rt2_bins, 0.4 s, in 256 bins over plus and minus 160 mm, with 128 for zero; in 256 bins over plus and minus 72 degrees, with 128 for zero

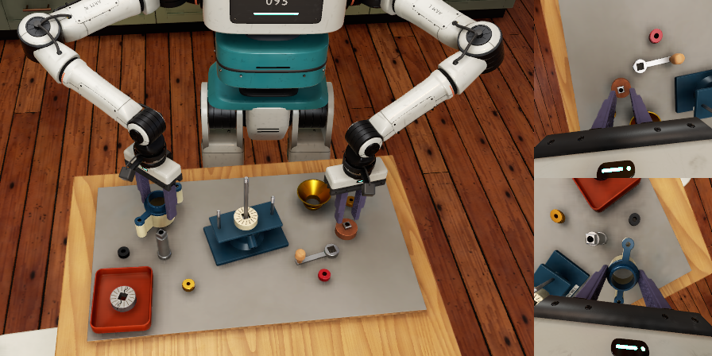R 398 -274 82, 0 0 -100, -62 -79 0, 68. L 429 170 77, -1 0 -100, 24 -97 0, 31. Base. Camera 1342 -95 1254, -66 5 -75, 4 100 3

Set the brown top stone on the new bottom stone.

0 128 128 128 128 128 128 139 128 132 124 128 127 134 193 128 128 128
